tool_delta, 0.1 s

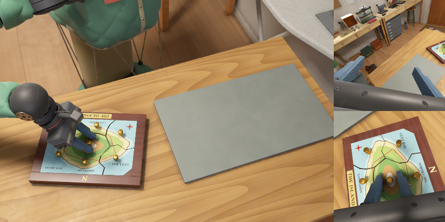R -205 871 482, 52 85 -4, -7 0 -100, 32. L 386 452 692, -22 46 -86, -81 40 43, 110. Camera 913, 0 83 56, 100 0 0

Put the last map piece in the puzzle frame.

R501500498500500500503 L500500500500500500500
